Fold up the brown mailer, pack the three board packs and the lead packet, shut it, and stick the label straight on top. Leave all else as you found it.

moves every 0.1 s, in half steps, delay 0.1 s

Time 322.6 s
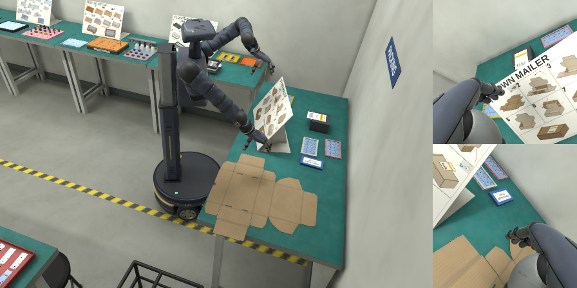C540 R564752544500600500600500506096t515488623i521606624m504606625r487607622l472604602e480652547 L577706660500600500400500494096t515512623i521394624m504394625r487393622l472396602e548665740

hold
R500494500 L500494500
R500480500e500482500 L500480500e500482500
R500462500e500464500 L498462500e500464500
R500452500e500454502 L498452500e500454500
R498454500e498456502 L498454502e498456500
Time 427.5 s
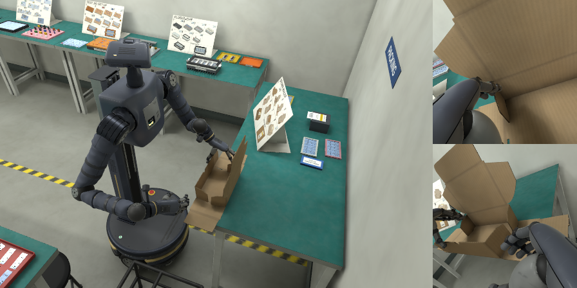C540 R470771477525540588596498474057t515511625i521583626m504583626r488584622l472586609e366765478 L520770535508596475402511514096t518522618i521385620m504385620r487384617l472389597e477771617

R466550466522522494500t500496499i500504499m500504499r500504500l500503500
R478558476516528494500t500493500i500507500m500506500r500506500l500505499
R490566484510532496500t500498500i500502500m500502500r500501500l500501500e497506566 Lm499502501
R498568490506536496500t501497500i500503500m500503500r500503500l500502499e491498552 Lt500498500
R502566490506536498500t501499500i500501500m500501500r500501500e486494536 Lm500502501
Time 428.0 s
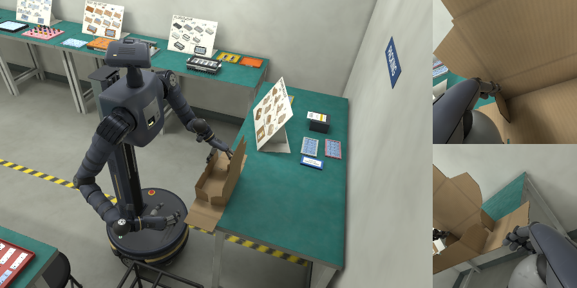C540 R463786468551520583585499448074t515502625i521591625m504591625r487592622l472593608e362766497 L520770535508596475402511514096t518522618i521385620m503386621r487384617l472389597e477771617

R532550484504524500500t500499500e498500492 Lm500501501
R570526479502510500500e526514458
R562508483500504500500e530514464
R528502494 Lm499501501
Rl500499500
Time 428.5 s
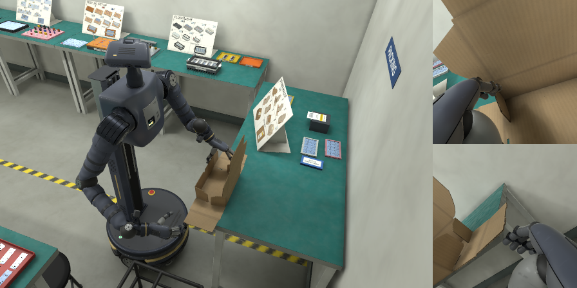C540 R473795464564517575576500435076t515501625i521593625m504592625r487593622l472595607e366768492 L521770535508597475402511514096t517521618i521385620m505385620r487384617l472389597e477771617

hold
Lt500501500
Rl500501500
hold
Lm498502502
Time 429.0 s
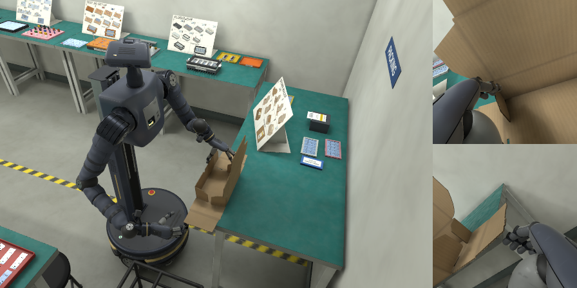C540 R473795464564518575576500435076t515501624i521593625m504592625r487593622l472595607e365768492 L520770535508596475402511514096t517522618i521385620m505384620r487384617l472389597e477771617

R502488498500498500500t500501500i500499500r500499500l500498501
R506456498500492500500t500507500i500496500m500498500
R510430500500488500500t500501500i500499500m500499500r500498500l500498501
R514422502498486502500t500511500i500494500m500496500 Lm498503501
R518422510496484502500t501512500i500493500m500495500r500498500l500498501 Lt501499500
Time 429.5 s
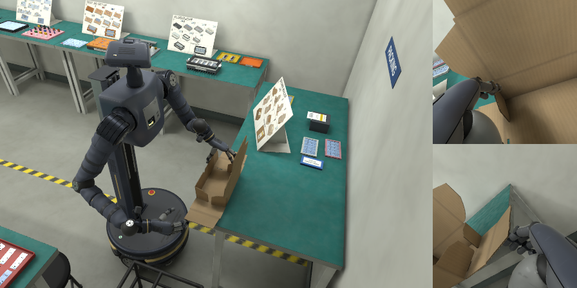C540 R474784464559518579580500440071t515505625i521590625m504591625r487591622l472593608e363766488 L520770535508596475402512514096t517522618i521385620m504383620r487384617l472389597e477771617

R524424520494482504500t501515499i500491500m500494499 Lm498504502
R530426528492482506500t500494500i500501500m501500500r500498500
R534432536488480508500i500504500m500502500 Lm499506502
R538438544486480508500m500502501r500498500l500499500 Lm499508503
R539442550482480508500i501503500 Lt501500500m499508503
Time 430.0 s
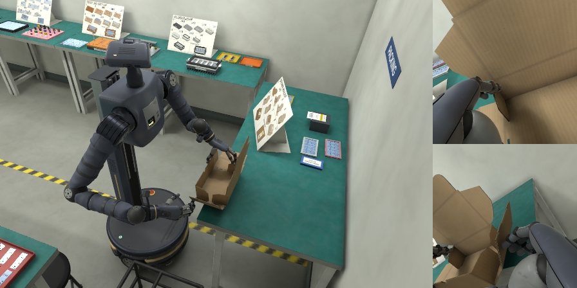C540 R481763473542529586590500456065t515507625i520587625m504588625r488588622l472590609e364759466 L520770535508596475402512514096t518521618i521385620m503382619r487384617l472389597e477771617

R534454546482482508500t500499500 Lm499508503
R520478524e520484456 Lm500508503
R508496506
Lt501500500
hold
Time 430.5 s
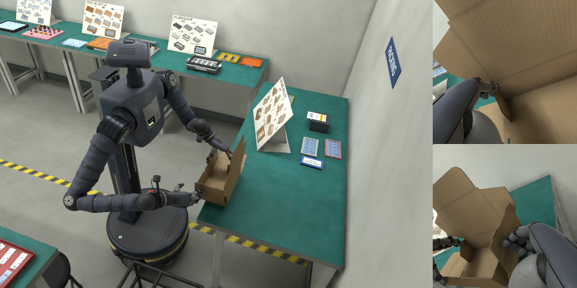C540 R485757479534538586593500464067t515506625i521589625m504588626r488588622l472590609e368755456 L520770535508597475402512514096t519522618i521385620m504386620r487384617l472389597e477771617

Ri501500500 Lm499504502
R506498506496496502500 Lm499503502
R518492522484488506500i500499500
R528486538474482508500 Lm499502502
R530484542470480508500
R528488538470480508500 Lm499502501
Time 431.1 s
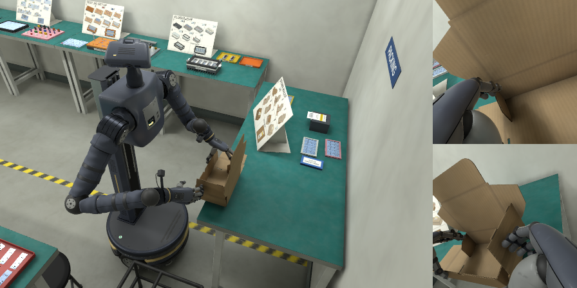C540 R488756485524550583596499473067t515506625i521587625m504588626r488588622l472590609e378752446 L520770535508596475402512514096t520522618i521385620m504386621r487384617l472389597e477771617

R524494528472480506500
R522498520472480504500 Lm499502501
R520502516472480504500
R520502514472478504500
R518502516470478504500
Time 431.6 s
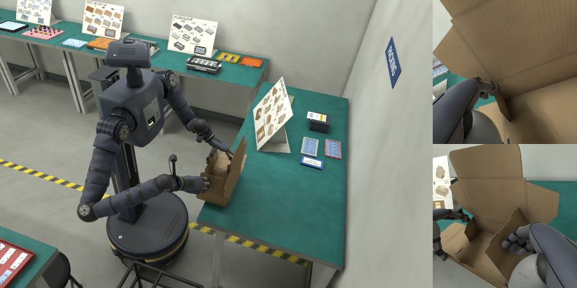C540 R493755491506572569600499492066t515506625i521586625m504588626r488588622l472590609e395748437 L520770535508597475402511514096t520522618i521385620m504385620r487384617l472389597e477771617

R518504514472478502500 Lm499501502
R518506510474476498500 Lt500500501i500497498
R516508506476472496500i501503500 Lm499501501
R516508504476472496500 Lt499500501
R516510506476474496500 Lt498499500
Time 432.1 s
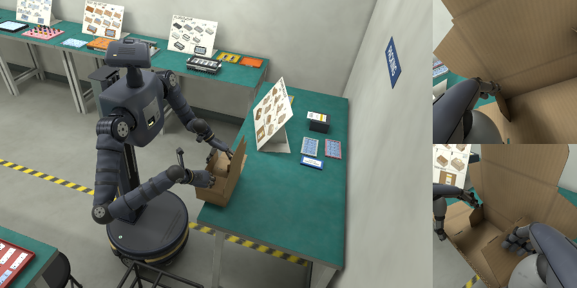C540 R496757493495586551599499513066t515506625i521586625m504588626r488588622l472590609e407747435 L520770535508597475402512514096t519522618i521385620m504385621r487384617l472389597e477771617

R516510506476474496500i500504500
R514510504476474494500 Lt498499500
R514510502478474492500
R514510500482474488500
R512510498482474484500 Lt499499500m498500501
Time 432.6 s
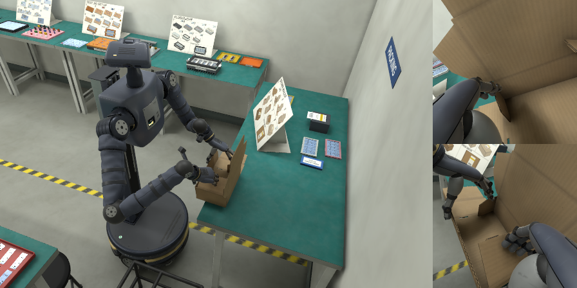C540 R500760493490596527592498540067t515506625i522587626m504588626r488588622l472590609e418745435 L520770535507597475402511514096t517522618i521385620m504385620r487384617l472389597e477771617

R510512496484474482500i499503500 Lt498500500
R510512496484474482500
R510512496484474482500 Lt499500500
R512512496484474482500
R510512496486478486500i499500500 Lm499501501
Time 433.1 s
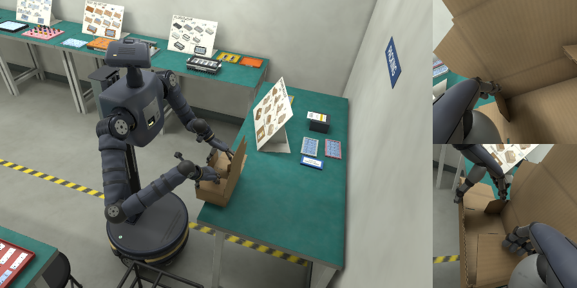C540 R502762491503599511578491562068t515506625i521589626m504588626r488588622l472590609e418745434 L520770535507597475402511514096t515522618i521385620m504384620r487384617l472389597e477771617

Ri499500500
R504504498498498498500i500499499
Ri500498499
hold
Ri500498500
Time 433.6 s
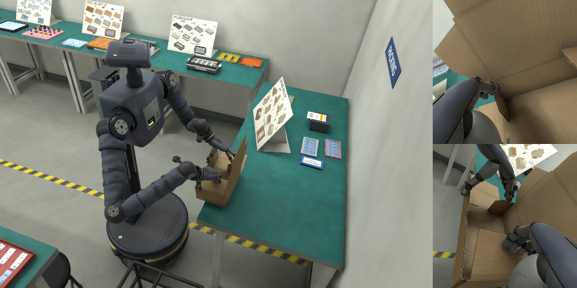C540 R503763491508599507572489569067t515506625i521589625m504588626r488588622l472590609e418744434 L520770535508596475402511514096t515521618i521385620m504383620r487384617l472389597e477771617

R502504498504496498500 Lm499503502
R506510494514488490500i500498501
R508516490522484482500r500501500l500499501 Lt499500499
R510518486524482478500
R512518486524482478500i500498500r500499500
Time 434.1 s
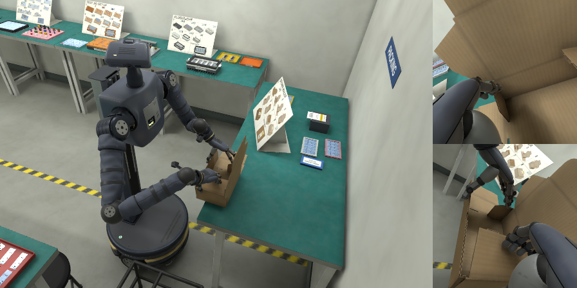C540 R504765490516597519564475573067t515506625i521588625m504588626r488588622l472590609e412746435 L520770535508596475402511514096t515522617i521385620m504383620r487384617l472389597e477771617

R514520490524480480500t500505500i500496500m500498500 Lt501500500m499504502
R516524496522476482500t500508500i500494500m500497499r500497500l500498500
R518526500518474486500t500511499i500493500m500496499
R518524502510474494500t500507500m500496500r500496500l500497500
R516520504494472502500t500508499i500492500m500495500 Lm499505502
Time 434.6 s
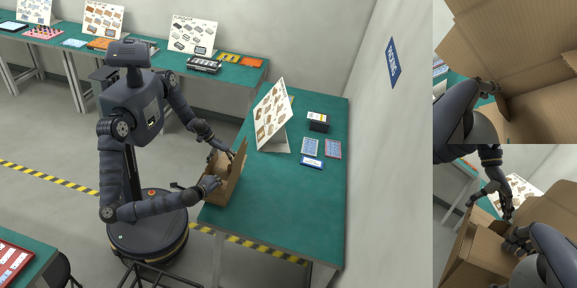C540 R508770489524587542542451577053t515515624i521583625m504584625r488585622l473587609e414753440 L520770535508596475402511514096t516522617i521385620m504384620r487384617l472389597e477771617

R514518506480476510500t500503500i500495500r500491500l500492500
R510516508472484514500t500504499i500495499m500496500r500491500l500491500
R508516506466492514500t499504500i500497500
R506518504464498514500t499506500i500497500m500497501r500496500l500496500
R504518502466500514500
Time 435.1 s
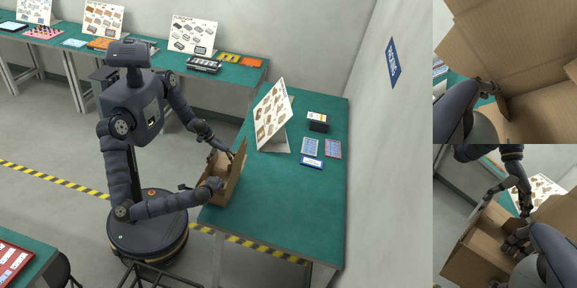C540 R510774490510596525533473591046t516517624i521577625m504579625r488575622l473577609e426748439 L520770535508596475402511514096t516522617i521385620m504384620r487384617l472389597e477771617

R502516498474500512500t499506499i500496500m500497500r500497500l500497500
R500514496480500508500t500505499i500495500m500496499r500498499l500497500
R500514494484500506500r500498499l500497500
R500514494488500504500t500503500i500496500m500497500l500497500 Lm498505502
R500510496492502504500t500503500i500496500m500497500
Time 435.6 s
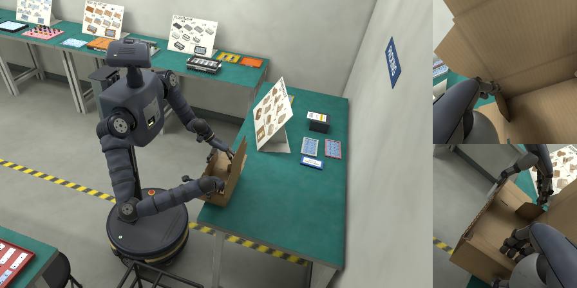C540 R509777488502600504534495594035t515523623i521573625m504574625r488571621l473572609e430745438 L520770535508596475402511514096t516522617i521385620m504385620r487384617l472389597e477771617

Rt500503500l500498500
R502502500500500500500t500503500i500496500m500497500l500497500 Lm499503502
Rt500503499i500496499
Rt500505499i500495499m500497500l500497500
Rt500506499i500495499m500497500
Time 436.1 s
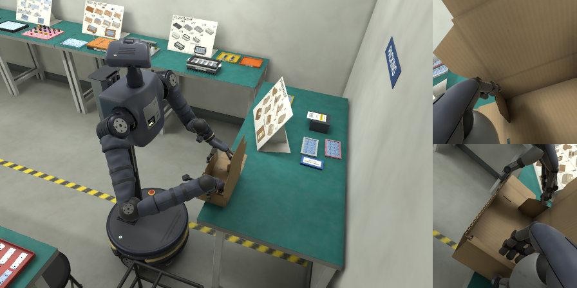C540 R509778488501600502534498594030t515526624i521570625m504571625r488571621l473568609e430745438 L520770535508596475402511514096t516522617i521385620m504386620r487384617l472389597e477771617

Rt500507499i500495499 Lm499502502
Rt501508498i500494499m500497499
Rt501509498i500494499m500497499l500499500
R502502498498498500500t501510498i500493499m500496499
R502504494498496502500t501511498r500499500 Lm499501502
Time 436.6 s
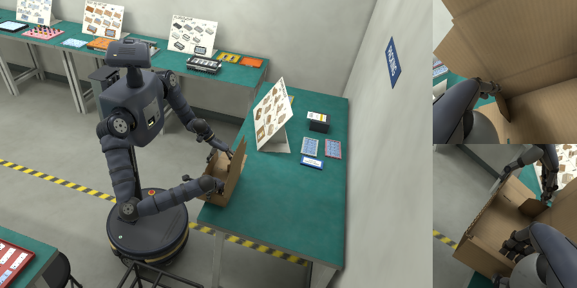C540 R509778488501600502534498594025t515528623i521567625m504568625r488571621l473566610e430745438 L520770535508596475402511514096t516522617i521385620m504386621r487384617l472389597e477771617

R502504494498494502500t501512497i499493498m500497499l500499500
R504502496498494502500t500512497i499492498m500496499l500498500 Lm499501501
R504502496498496500500t500511497i499491498m500496499r500499500
R502502498498496500500t500512497i500491498l500498500
Rt500513496i500491498m500496500r500499500l500498500
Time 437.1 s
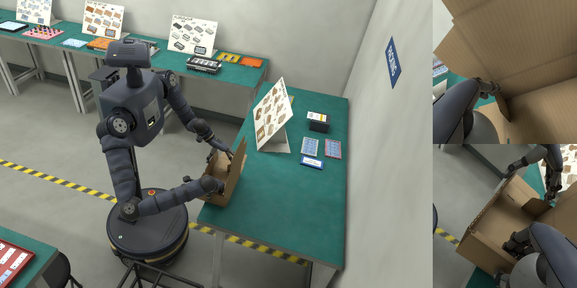C540 R509779486501600500530500595014t516534623i520563625m504564624r488570621l473564609e432744438 L520770535508596475402511514096t516522617i521385620m504385621r487384617l472389597e477771617

R502500500500498500500t501514495i500490497r500499500l500498500
Rt501515495i500489497m500496499r500498500l500498500
Rt501517494i500488496m500495498l499498500
Rt501518494r500498500
Rt501519493i499488496m500495499r500498500l500499500 Lm499501501
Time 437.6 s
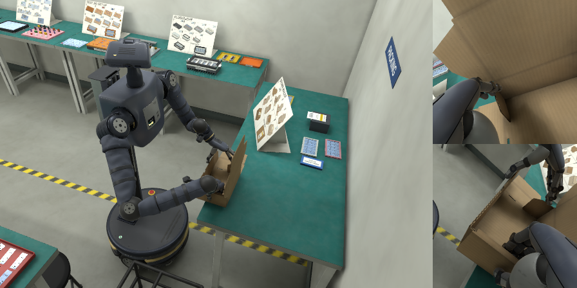C540 R509778486501600499529500596010t516536622i521561625m504561624r488568621l472561609e432744438 L520770535508597475402511514096t516522617i521385620m504385620r487384617l472389597e477771617

Rt501519493i499488496m500495499r500498500l500499500
Rt500518493i499488496m500496499r500498500l500498500 Lm499502501
R504500502502498500500t501519492i499487496m500495499r500498500l500498500
R504498500510500498500t501521491i500486495m500495498r500498500l500498500
R502498498520500494500t501523490i500485495m501494498r500498500l500498500
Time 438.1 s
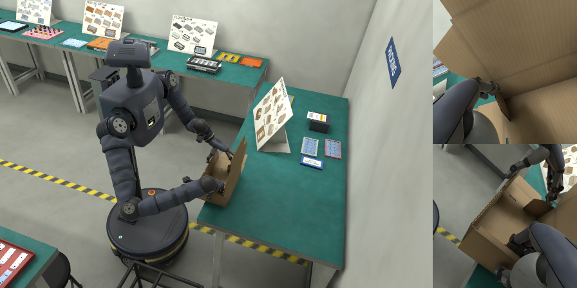C540 R509778486501600501528499596004t516539622i520558624m504558624r488564621l472559609e431744438 L520770535507597475402511514096t516522617i521385620m504384620r487384617l472389597e477771617

R502498496526500492500t501524489i499485494m501493497r500497499l500498500
R502496496526500492500t501525488i498483493l500498500
R502498498518500494500t502526487i499482492m500491496r500498500l501497499 Lm499503501
Rt502526487l501496499
hold
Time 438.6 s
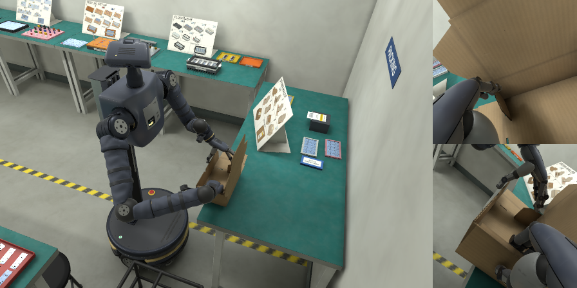C540 R509778486506598519528480594003t516540622i522558625m504558624r488561620l472558610e426747438 L520771535507597475402511514096t516522617i521385620m504384620r487384617l472389597e477771617

Rt502528486i498481491m501490495r500497499
hold
R504504504488500504500t501530485i497480491l501495499
R504510506476500508500t501531484i495479491m500490495 Lm499504502
R502514506474500510500t500532483r500499500l500497499
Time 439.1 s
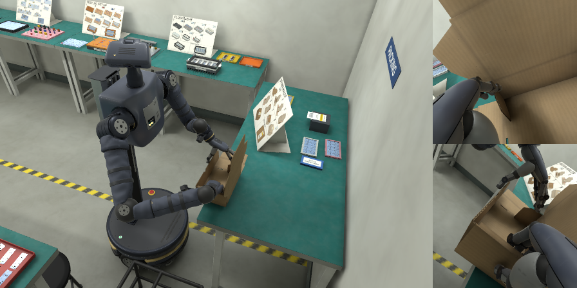C540 R509778486505599513528486595003t519539623i528557625m505556624r488558620l474556610e429746438 L520771535507597475402511514096t516522617i521385620m504384619r487384617l472389597e477771617

R500522504478500508500
R498532502486500506500t498534482i489480490r500499500l501500500
R498542500t501535480i490483492m499493497r500499500l499500500 Lm499504503
R498544498
Rt502534481i495481491r500499500l499499499
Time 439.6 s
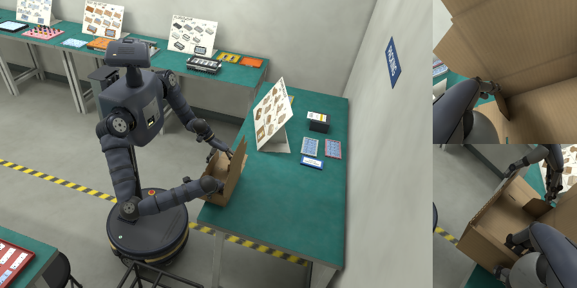C540 R509779486502600500529500596003t519539623i525557625m504556623r488557620l473555609e432744438 L520770535507597475402511514096t516522617i521385620m504382620r487384617l472389597e477771617

Lm499507502
hold
Lm499507502
Rt501532483i492483492m501493497r500499500 L506508496t500498502i500500499m499509503r500502501l499500500
R500542498t500525489i493487495m501495499r500500501l499500500 L504488494500502504500m499510503
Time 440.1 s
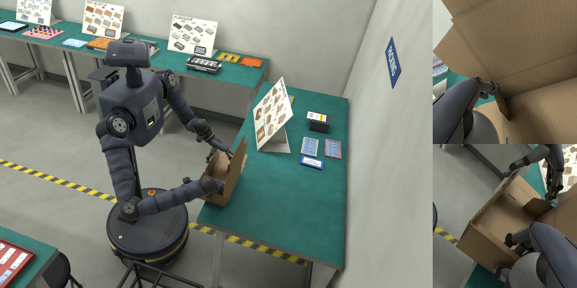C540 R509779486502600500529499596003t519538622i527556625m503556623r488556620l473554608e432745438 L520770535507597475402511514096t516522617i521385620m504383620r487384617l472389597e477771617

R500542498t499519492i496489496m501497499r500501501 L502464490500504500500i500506502m500510503r500503502l500504503
Rt499515495i500491497m501497500l500501500 L492462484498506494500t500497502m501503502r500505503
R500526500t498512496i499492497m500498499 L478478478496508490500t500497501i501505502m501497500r500508504l500506504
Rt498510497i499493498m500498500 L472492476494508488500t500492502i500505501m500499500
Rt499510497i500494498m500499499l500501501 L470494476494508488500t500493503i500503501m500504502r500505501l500505503
